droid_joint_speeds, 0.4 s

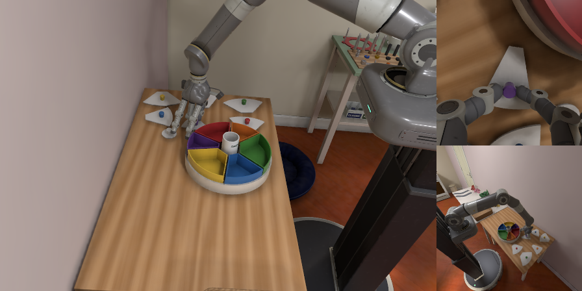R joints 19 70 -2 77 -7 39 -104, 647 -222 36, 0 0 -100, 32 95 0, 18, tips 0 -22 176, 30 116 164, 0 20 178, -30 118 163. Torso joints 917. Camera 493 829 812, 4 -76 -65, -99 -13 9

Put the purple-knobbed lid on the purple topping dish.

[-0.05, -0.32, -0.03, 0.23, 0.00, 0.10, -0.07, 0.98, 0.000, 0.000, 0.000, 0.000, -0.013, 0.009, 0.000, 0.000, 0.000, 0.000, -0.001, -0.001, -0.001]
